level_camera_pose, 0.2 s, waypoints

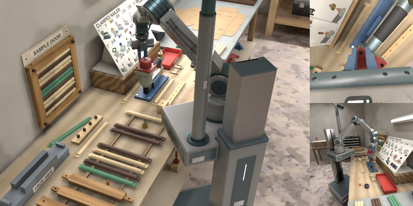R -68 989 1718, 0 100 0, 97 0 25, 17. Base. Camera 1179, 0 59 81, 100 1 0
R483747680500600500597500525017 B500500500

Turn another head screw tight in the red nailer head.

R482747679500600500572500569013
